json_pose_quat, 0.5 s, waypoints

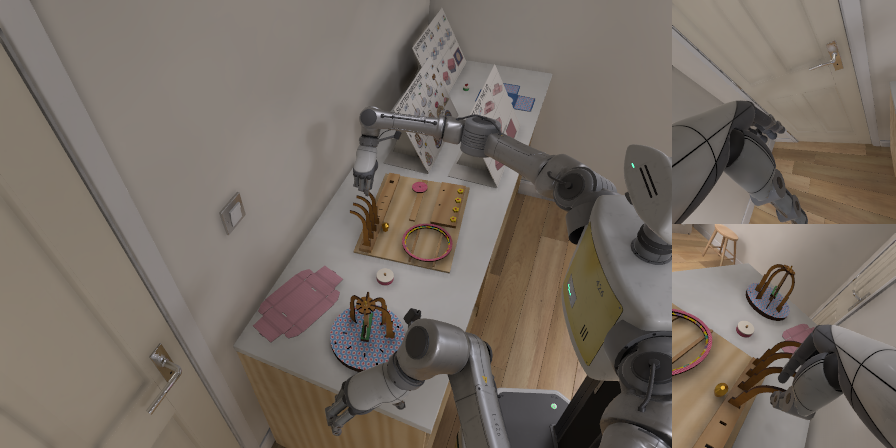R 603 -590 185, 1 0 -100, 25 97 0, 5, tips 16 35 134, 17 66 136, 7 47 80, -11 43 71. L 569 248 414, 0 0 -100, -96 -29 0, 104, tips 9 10 133, 25 -112 135, 6 -113 135, -11 -113 131. Base. Camera 531 625 1310, 11 -68 -73, -99 -8 -7
{"right": {"position": [0.603, -0.590, 0.185], "rotation": [0.007, 0.125, 0.992, 0.001], "gripper": 0.005, "thumb": [0.016, 0.035, 0.134], "index": [0.017, 0.066, 0.136], "middle": [0.007, 0.047, 0.080], "ring": [-0.011, 0.043, 0.071]}, "left": {"position": [0.569, 0.248, 0.414], "rotation": [0.001, 0.804, -0.594, 0.000], "gripper": 0.104, "thumb": [0.009, 0.010, 0.133], "index": [0.025, -0.112, 0.135], "middle": [0.006, -0.113, 0.135], "ring": [-0.011, -0.113, 0.131]}, "base": [0.000, 0.000, 0.000]}

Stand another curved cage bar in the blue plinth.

{"right": {"position": [0.602, -0.590, 0.173], "rotation": [0.007, 0.125, 0.992, 0.000], "gripper": 0.004, "thumb": [0.016, 0.036, 0.134], "index": [0.017, 0.063, 0.136]}, "left": {"rotation": [0.002, 0.804, -0.594, 0.000]}}
